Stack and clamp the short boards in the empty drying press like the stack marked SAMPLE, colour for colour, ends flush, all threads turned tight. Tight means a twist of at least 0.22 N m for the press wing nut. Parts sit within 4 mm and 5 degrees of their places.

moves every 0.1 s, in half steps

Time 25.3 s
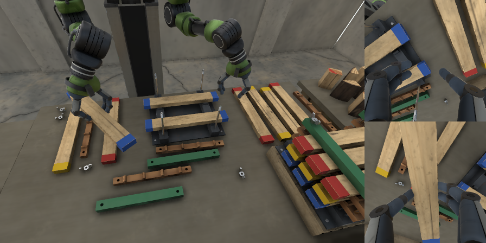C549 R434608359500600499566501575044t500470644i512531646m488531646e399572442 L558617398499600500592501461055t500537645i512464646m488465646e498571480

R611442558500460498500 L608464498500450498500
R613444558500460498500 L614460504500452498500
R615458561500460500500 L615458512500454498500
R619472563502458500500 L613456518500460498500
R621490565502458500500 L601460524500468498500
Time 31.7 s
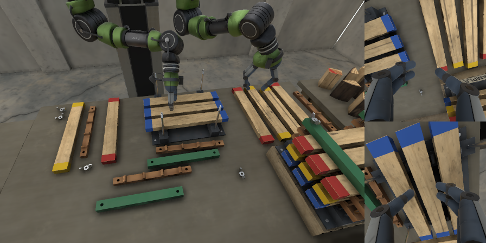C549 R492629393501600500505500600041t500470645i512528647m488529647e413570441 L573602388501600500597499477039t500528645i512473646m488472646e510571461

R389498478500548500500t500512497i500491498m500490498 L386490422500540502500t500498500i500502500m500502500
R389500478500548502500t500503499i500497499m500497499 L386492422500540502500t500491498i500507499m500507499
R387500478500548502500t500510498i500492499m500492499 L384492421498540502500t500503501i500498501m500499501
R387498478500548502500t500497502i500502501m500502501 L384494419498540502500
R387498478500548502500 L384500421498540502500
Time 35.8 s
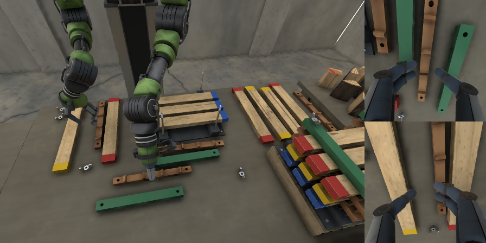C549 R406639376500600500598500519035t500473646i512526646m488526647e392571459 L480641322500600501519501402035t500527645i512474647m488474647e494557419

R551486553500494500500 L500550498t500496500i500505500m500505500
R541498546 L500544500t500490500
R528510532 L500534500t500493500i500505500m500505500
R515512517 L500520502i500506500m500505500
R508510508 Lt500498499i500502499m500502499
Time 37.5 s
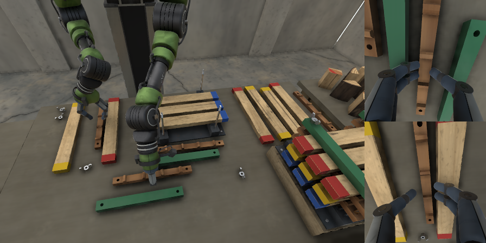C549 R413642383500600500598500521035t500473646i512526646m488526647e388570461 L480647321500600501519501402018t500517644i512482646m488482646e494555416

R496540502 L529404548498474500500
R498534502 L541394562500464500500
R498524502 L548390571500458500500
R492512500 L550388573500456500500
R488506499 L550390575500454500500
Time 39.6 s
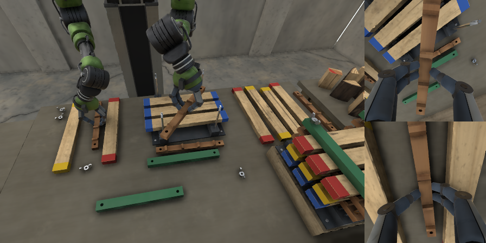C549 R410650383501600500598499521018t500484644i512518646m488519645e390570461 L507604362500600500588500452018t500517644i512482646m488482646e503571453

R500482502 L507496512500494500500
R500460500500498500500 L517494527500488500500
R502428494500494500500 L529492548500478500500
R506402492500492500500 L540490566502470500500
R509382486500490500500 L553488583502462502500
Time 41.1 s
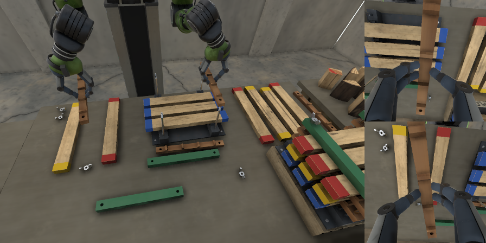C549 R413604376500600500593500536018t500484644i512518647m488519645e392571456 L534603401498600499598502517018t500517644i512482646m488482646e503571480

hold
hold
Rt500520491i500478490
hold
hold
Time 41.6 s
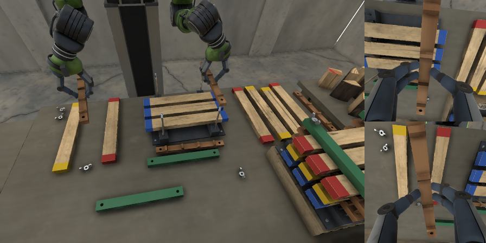C549 R413604376500600500593500536018t500484644i512518646m488519645e392571456 L535604402498600500598502519018t500517644i512482646m488482646e502571481

hold
hold
Lt500480491i500519492
R498500504
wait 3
L498510502500500502500
L498520502
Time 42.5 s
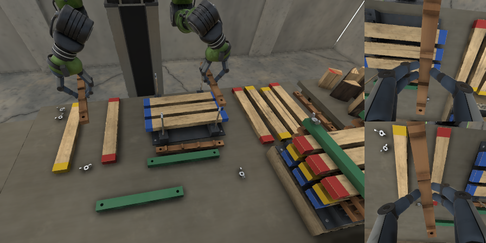C549 R413604376500600500593500536018t500484644i512518646m488519645e392571456 L535604402497600500598503519018t500517644i512482646m488482646e502571481

L498522504502500502500
L500518504
L498510502
hold
L496502502
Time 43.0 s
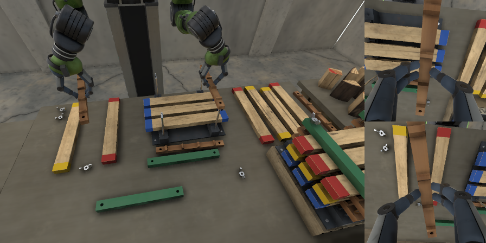C549 R413604376500600500593500536018t500484644i512518646m488519645e392571456 L534608402497600500598503519018t500517644i512482646m488482646e502571481

L498502502
L502502502
L504502502
L502504502
L500504502
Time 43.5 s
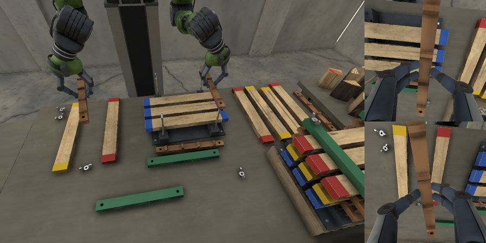C549 R413604376500600500593500536018t500484644i512518646m488519645e392571456 L535608402497600500598503519018t500517644i512482646m488482646e502571481

hold
Rt500519492i500477490m500486496 L498502502
hold
hold
hold
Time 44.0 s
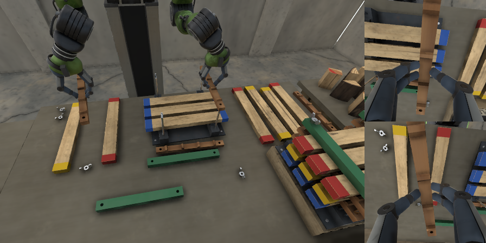C549 R413604376500600500593500536018t500483644i512518646m488519646e392571456 L535609402497600500598503519018t500517644i512482646m488482646e502571481

L498514502
L498532502
L498554502
L498570502
L498582502
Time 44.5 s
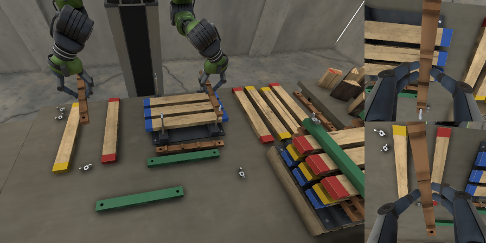C549 R413604376500600500593500536018t500483644i512518646m488519646e392571456 L535618402497600501598503519018t500517644i512482646m488482646e502570483

L498586502
L498582502
L498572502
Rt500518492i500478490m500488495 L498556502
L498540502t500485495i500514495m500514495
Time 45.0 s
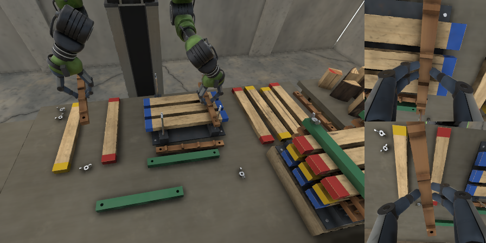C549 R413604376500600500593500536018t500483644i512518646m488519646e392571456 L535633402497600501598503519018t500517644i512482646m488482646e502570483

L498524502t500495499i500505499m500505499
Lt500501500i500499500m500499500
Rt500519492i500477490m500487496 Lt500502499i500498500m500498500
Lt500502499i500497500m500497500
Lt500502500i500497500m500497500
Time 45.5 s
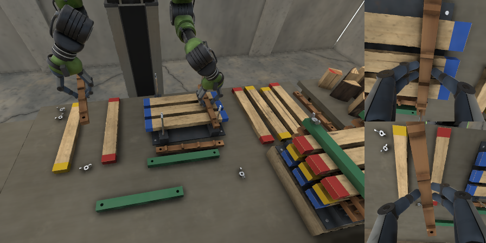C549 R413604376500600500593500536018t500483644i512518646m488519646e392571456 L534635402497600500598503519024t500521644i512479646m488479646e502570483

Lt500501500
hold
hold
Lt500502501i500499500m500499500
Lt500503501i500498500m500498500
Lt500503501
Lt500503501
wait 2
L500484502
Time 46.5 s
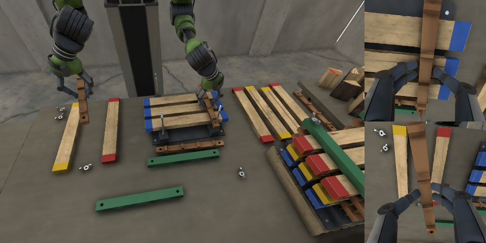C549 R413604376500600500593500536018t500483644i512518646m488519646e392571456 L534635402497600500598503519032t500525646i512476646m488476646e502570483

L502470500m500500501
L507456490
L511450481500500498500
L518454469500500496500
L520464463
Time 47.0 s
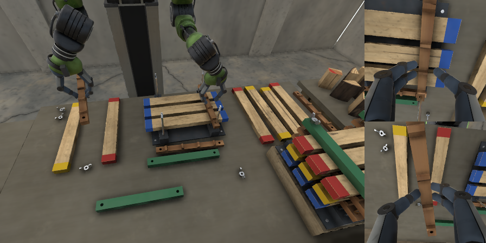C549 R413604376500600500593500536018t500483644i512518646m488519646e392571456 L537627399498600500598502519032t500525646i512476646m488476647e502571480

L518474467500500496500
L516482473
Rt500518493 L509488484
L504494494498500498500
hold
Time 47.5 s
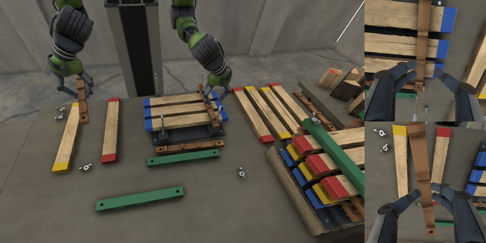C549 R413604376500600500593500536018t500483644i512517646m488519646e392571456 L539624394500600500598500519032t500525646i512476646m488476647e504571475

hold
hold
R500494500t500518493i500479490m500489496 L500494500
R500480500e502482498 L500482500e500482496
R500462502t500517493e500464498 L500462502e500464498
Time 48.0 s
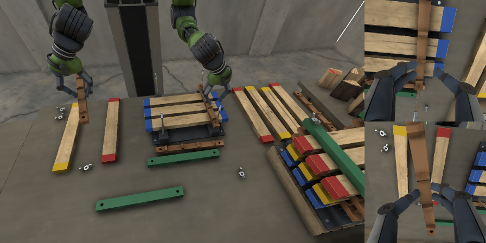C549 R413602376500600500593500536018t500482644i512517646m488519646e392571456 L539622394500600500598500519032t500525646i512476646m488476647e504571475

R498444502e500450498 L500446502e500450498
R498436504e502446498 L500438504e500446498
R498436504e502446496 L500438504e500446498
R500446502e500446498 L500446502e500446498
R500464502e500454502 L498464502e500454498
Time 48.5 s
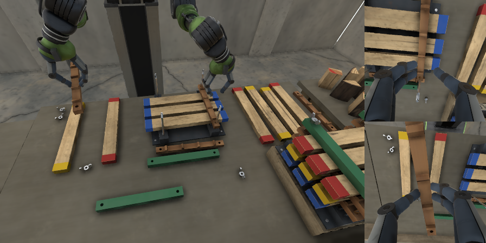C549 R413590376500600500593500536018t500482644i512517646m488519645e392560456 L539611394500600500598500519032t500525646i512476646m488476647e504560475

hold
R500494502
hold
L500496502
hold
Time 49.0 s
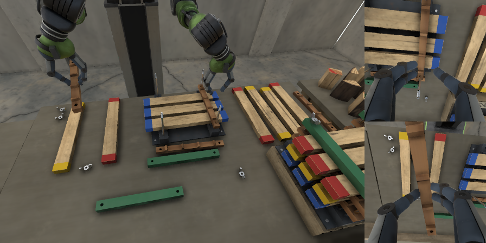C549 R413589376500600500593500536018t500482644i512517646m488519645e392557456 L539609394500600500598500519032t500525646i512476646m488476647e504557475

hold
B500501500
B499507500
B497517500
B496529500
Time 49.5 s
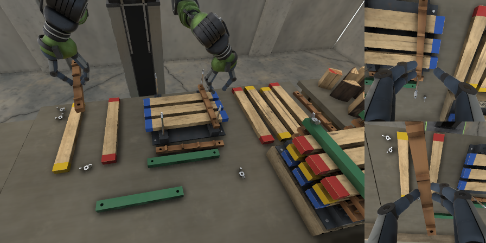C549 R416590377501600500593499536018t500482644i512517646m488519645e395557457 L542609395501600500598499519032t500525646i512476646m488476647e506557476

B494540500
B493549500
B492556500
B491561501
B491563501
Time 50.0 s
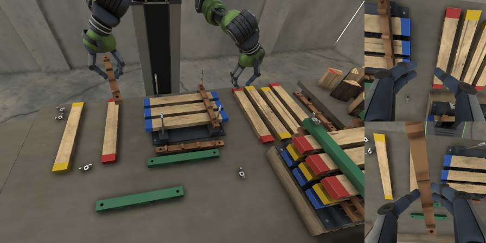C549 R445589387500600500593500536018t500482644i512517646m488519645e420557466 L570609405500600500598500519032t500525646i512476646m488476647e531557485

B491562500
B491559500
B492554500
B493548500
B494539500
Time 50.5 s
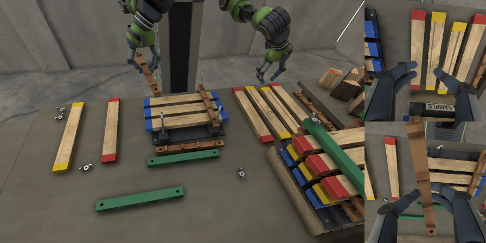C549 R472589396500600500593500536018t500482644i512517646m488519645e448557476 L598610414500600500598500519032t500525646i512476646m488476647e560557495

B495529500
B498517500
hold
hold
hold
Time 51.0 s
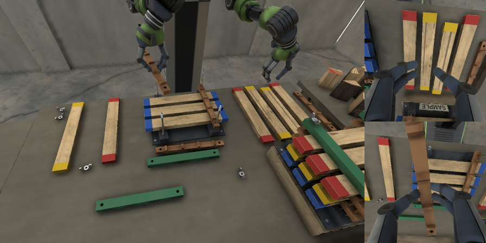C549 R477589398500600500593500536018t500482644i512517646m488519645e456557479 L603609416500600500598500519032t500525646i512476646m488476647e568557497

hold
hold
hold
R506506500500504500500 L506516498t500506500i500494501m500494500
R506518492500510500500 L507532490t500514500i500486501m500486500
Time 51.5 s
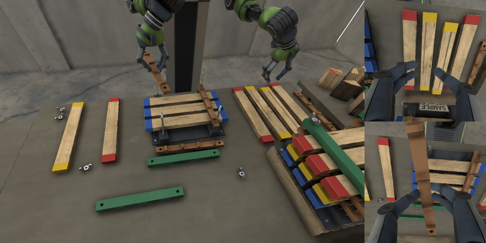C549 R478590398500600500594500535018t500482644i512517646m488519645e456557478 L604611416500600500598500519038t500528646i512473647m488473647e568557497

R509536484498518500500 L509556482500498500500t500516500i500484501m500484500
R511546479498524500500 L511572477500496500500t500511500i500488500
R513552477498526498500 L516586473
R513550479498526498500 L518592473498496500500
R511544485498520498500 L515586477
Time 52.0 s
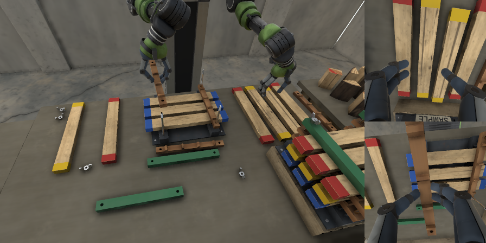C549 R480600393501600499598499519018t500482644i512517646m488519645e458557474 L607627411500600500598500521065t500542646i512459647m488459647e569557491

R508534492498514500500 L513574485
R504522498 L509556490500498500500
R500510500 L504540494
L502522496
hold
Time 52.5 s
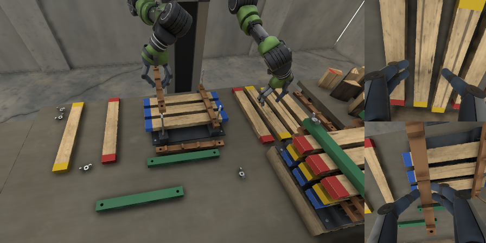C549 R481603392501600498599500515018t500482644i512517646m488519645e459557472 L608637408500600500598500522065t500542646i512459647m488459647e571557485

R500500502 L500504500
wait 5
R498498502
hold
L498498500
hold
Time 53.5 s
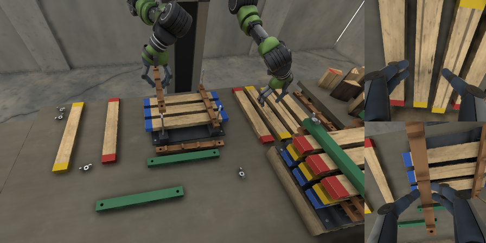C549 R481604392501600498599500515018t500482644i512517646m488519645e459557472 L608637408500600500598500522065t500542646i512459647m488459647e571557485

hold
L500498502
hold
R498500500
R496504500
R496510498
R496514500
R498516500
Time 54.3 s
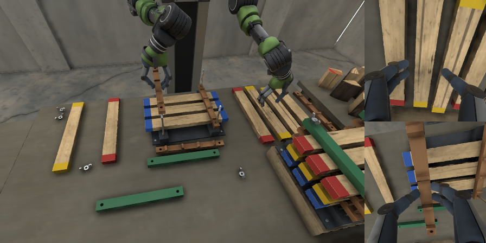C549 R481605392501600498599500515018t500482644i512517646m488519645e459557472 L608637408500600500598500522065t500542646i512459647m488459647e571557485

R498514502
R500512502
R502508502
R504506502
hold
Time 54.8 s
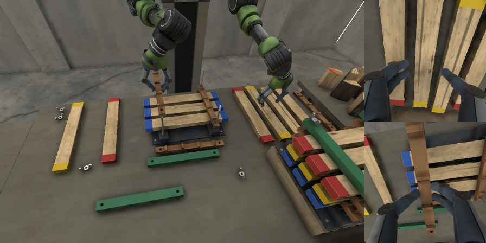C549 R481608392501600498599500515018t500482644i512517646m488519645e459557472 L608637408500600500598500522065t500542646i512459647m488459647e571557485

R500502502
R496502502
R494502502
R496502502
R500504502
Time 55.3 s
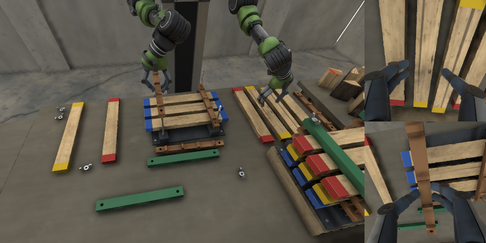C549 R480608392501600498599500515018t500482644i512517646m488519645e459557473 L608637408500600500598500522065t500542646i512459647m488459647e571557485

hold
hold
hold
hold
R500514502 L498516502t500498500i500501500m500501500
R498532502 L496534502t500492499i500506499m500506499
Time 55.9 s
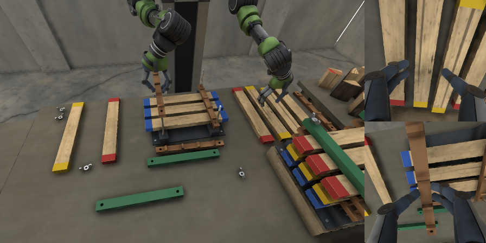C549 R481609392501600498599500515018t500482644i512517646m488519645e459557473 L608638408500600500598500522065t500541646i512459647m488459647e571557485

R498556502 L496550502t500498500i500502500m500502500
R498572502 L498554502498500498500t500492499i500507499m500507499
R500582502 L498548502t500495500i500506500m500506500
R500584502 L498536502i500510500m500506500
R500578502 L500520502500500500500t500496500i500505500m500505500
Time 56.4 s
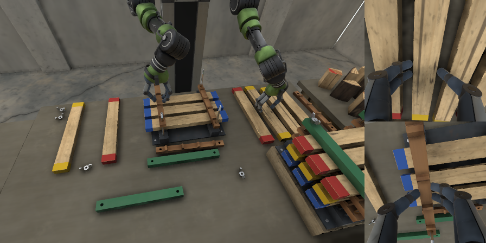C549 R481624392500600499599500515018t500482644i512517646m488519645e459557472 L608648408500600500598500522048t500533645i512468646m488467646e571557481

R500570502 L500510502t500500501i500499500m500505500
R500554502 Lt500493499i500505499m500505499
R500538502t500514495i500484494m500491497 L500502502t500483495i500513497m500512497
R500522502t500505498i500494498m500497499 Lt500474491i500521495m500519495
Rt500499500i500501500m500501500 Lm500519495
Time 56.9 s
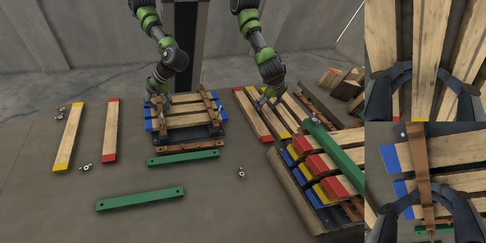C549 R481635392501600498599500515019t500482645i512517646m488519646e460557470 L608649408500600500598500522044t500530645i512469646m488469646e572557480

Rt500498500i500502500m500502500 Lt500475492i500521495m500521495
Rt500497500i500503500m500503500
Rt500497500i500503500m500504500
Rm500502500
Rt500497500i500503500
Ri500503500m500501500
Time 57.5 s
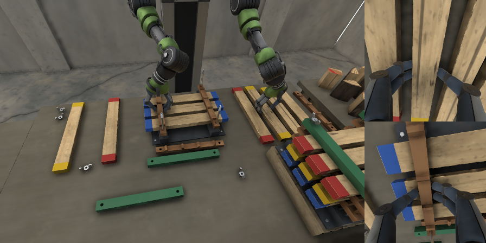C549 R481635392501600498599500515028t500477645i512522646m488523646e460557470 L608649408500600500598500522043t500530645i512469646m488469646e572557480

Rt500498501m500501501
hold
hold
R494480500t500499500m500501500 L498484502
R484462497 L494466500500502500500
R462444492 L480442495500510500500
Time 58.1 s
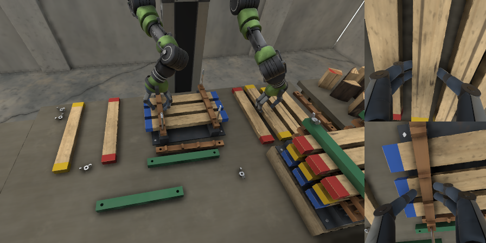C549 R479632391501600498599500515033t500474646i512524646m488525646e460557471 L607646408500600500598500521044t500530645i512469646m488469646e571557481

R437438488t500496500i500504500m500504500 L463424490498518500500
R407446481t500488500i500513500m500512500 L439412484500530500500
R385462473t500484500i500516500m500516500 L421404481500536500500
R372484469500498502500 L409400477500542500500
R366502466m500507500 L407400475500544500500
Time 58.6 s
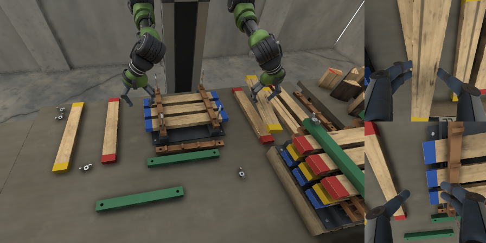C549 R459624386501600499599499515063t500459646i512539646m488539647e460557474 L594628404500600500600500499044t500530645i512469646m488469646e569557489

R364514466500498502500 L405400475500546500500
R364518468 L407400475500544502500
R366518468500498502500 L405400475500544502500
R366518468 L405402475500544502500
R366520468500498502500 L403408474500546500500
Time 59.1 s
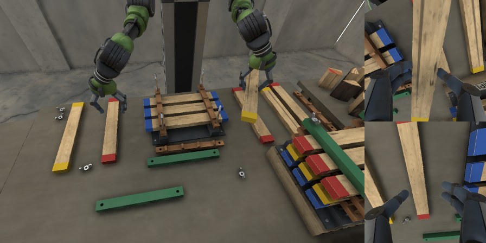C549 R431627379501600500599499517065t500458645i512540646m488541647e461557468 L574608398500600500595500467044t500530645i512469646m488469646e569557490

R364520468 L403420474500546500500
R366520466 L401444474500548502500
R366518466500498502500 L401468474500548502500
R370518468 L401486474500548502500
R377518471 L401496474500548500500
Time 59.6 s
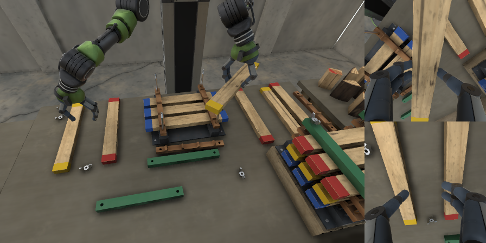C549 R404632372501600500598499518066t500458645i512540646m488541647e455556454 L554599393500600500578500438044t500530645i512469646m488469646e568557485

R395520476 L401498474500548502500
R413520479 L399498474500548502500
R437520486 L401498474500548502500
R456518491 L401498474500548502500
R478514497 L401498474498546502500
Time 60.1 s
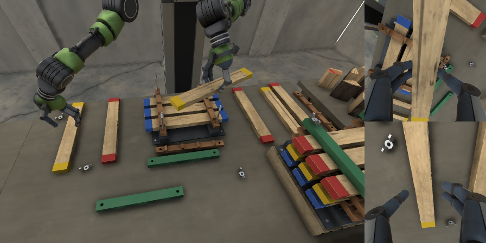C549 R388636368500600500598499518066t500458645i512540646m488541647e446552443 L533599387500600500552500415043t500530645i512469646m488469646e564556478

R490506499 L401500474498546502500
R498502502 L405518475498546502500
L415542477500542502500
L433572484500534502500
L453592489500524500500
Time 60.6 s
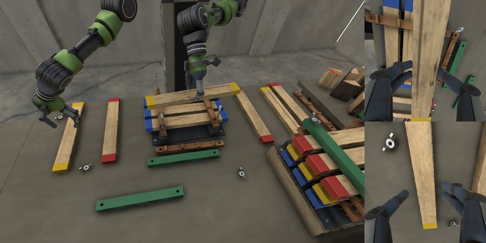C549 R387637368500600500598500518066t500458645i512540646m488541647e445552442 L515607382500600500525500403043t500530645i512469646m488469646e558555472

L470596494500514500500
L482586497498510502500
L490566499498506502500
L494548502
L498528502
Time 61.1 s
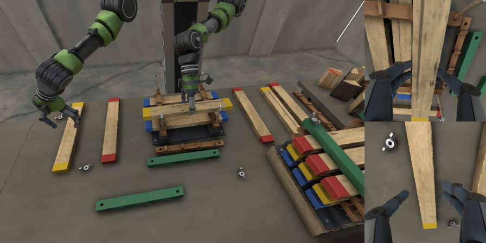C549 R387637368500600500598500518066t500458645i512540646m488541647e445552442 L511623381500600500519500402043t500530645i512469646m488469646e556554469

L500514502
hold
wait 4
R502496502
L504496504
R504496502
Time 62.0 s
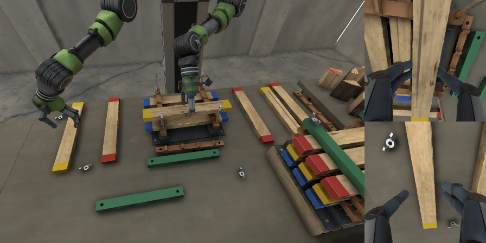C549 R387637368500600500598500518066t500458645i512540646m488541647e445552442 L511624381500600500519500402043t500530645i512469646m488469646e556554469

hold
L502498502
hold
hold
R500514502500498500500 L502506502500502500500
R500532504 L502514504
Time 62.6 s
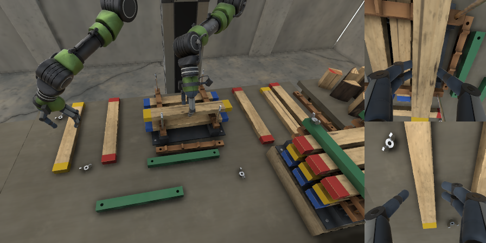C549 R388637368500600500598500518066t500458645i512540646m488541647e445552442 L511624381500600500519500402043t500530645i512469646m488469646e556554469

R500550504 L502522504
R502554504t500504500i500496500m500496500 L500524504
R502548502t500512500i500488500m500488500 L500522502
R502536502t500512500i500488500m500488500 L500520502t500482495i500517496m500516496
R502522502t500502500i500498500m500498500 L502512502500500500500t500494499i500506499m500506499
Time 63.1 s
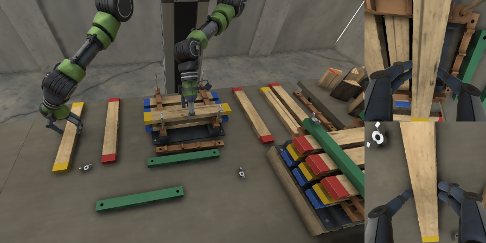C549 R387648368500600500598500519048t500467646i512532647m488532647e442550437 L511629381500600500518500402044t500530645i512469646m488469646e555554468

Rt500510498i500493499m500493499 L502506502t500501500i500499500m500499500
Rt500519494i500486496m500486496 Lt500502500i500498500m500498500
Rt500526491i500480495m500480495 Lt500502500i500497500m500497500
Lt500503500i500496500m500496500
Rt500525492i500479495m500479495 Li500497500m500497500
Rm500479494
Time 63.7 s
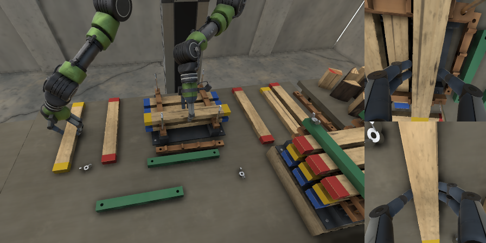C549 R387649368500600500598500519044t500470644i512531646m488531646e442549436 L511630381500600500518500402053t500535645i512464646m488464646e555554468

Lt500502500
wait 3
R506480502500498502500 L506482504500498500500
R512462503500496502500 L510460505500496500500
R526438501500490500500 L524434507500492500500
R544420503498482500500 L539416512500486500500t500505500i500496500m500496500
